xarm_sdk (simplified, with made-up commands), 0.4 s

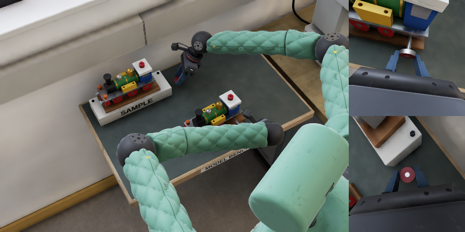R 903 -397 46, 23 44 -87, 78 -62 -11, 39. L 547 -404 39, 70 -13 -70, -19 -98 0, 40. Base. Camera -73 438 1552, 45 -37 -81, -67 -74 -4
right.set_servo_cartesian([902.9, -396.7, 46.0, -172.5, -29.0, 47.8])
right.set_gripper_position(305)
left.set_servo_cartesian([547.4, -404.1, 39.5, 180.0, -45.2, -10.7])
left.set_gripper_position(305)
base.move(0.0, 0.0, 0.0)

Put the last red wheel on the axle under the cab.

right.set_servo_cartesian([863.5, -404.7, 50.3, -167.0, -13.8, 36.7])
right.set_gripper_position(228)
left.set_servo_cartesian([547.8, -404.2, 39.4, 180.0, -45.2, -10.7])
left.set_gripper_position(228)
